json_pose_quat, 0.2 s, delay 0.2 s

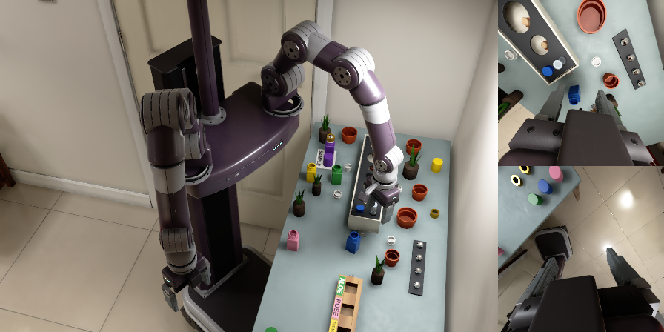R 299 -405 1053, 0 0 -100, 0 -100 0, 94. L 437 205 947, 0 0 -100, 97 -26 0, 61. Base. Camera 954 -762 2210, -53 47 -71, 70 71 -5
{"right": {"position": [0.299, -0.405, 1.053], "rotation": [0.000, -1.000, 0.000, 0.001], "gripper": 0.094}, "left": {"position": [0.437, 0.205, 0.947], "rotation": [0.001, 0.793, 0.610, 0.001], "gripper": 0.061}, "base": [0.000, 0.000, 0.000]}

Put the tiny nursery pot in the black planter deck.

{"right": {"position": [0.300, -0.405, 1.053]}, "left": {"position": [0.472, 0.194, 0.940], "rotation": [0.007, 0.693, 0.721, 0.002]}}
